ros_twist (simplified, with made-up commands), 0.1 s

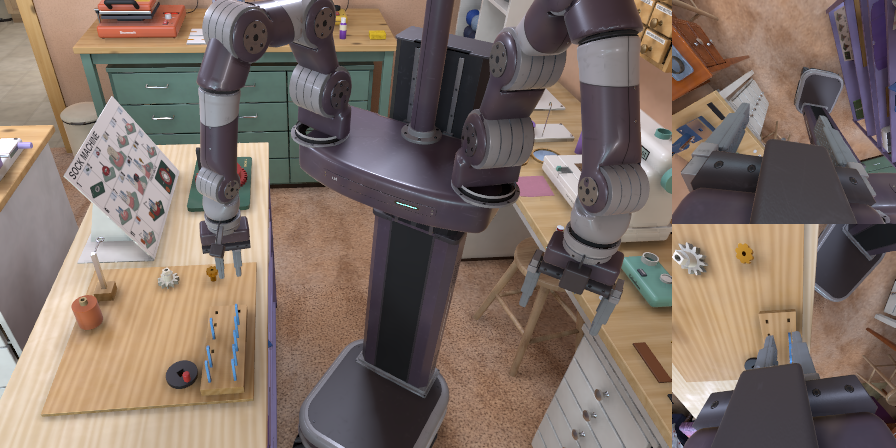R 343 -233 969, -1 -1 -100, -70 71 0, 24. L 273 389 1153, 0 0 -100, 0 -100 0, 94. Base. Camera 924 372 1738, -68 -40 -62, -53 85 3

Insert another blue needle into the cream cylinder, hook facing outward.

right_twist: {linear: {x: 0.088, y: 0.096, z: -0.084}, angular: {x: -0.01, y: -0.03, z: -0.30}}
right_gripper: {position: 0.024}
left_twist: {linear: {x: 0.000, y: 0.000, z: 0.000}, angular: {x: 0.00, y: 0.00, z: 0.00}}
left_gripper: {position: 0.094}
cmd_vel: {linear: {x: 0.000, y: 0.000}, angular: {z: 0.00}}
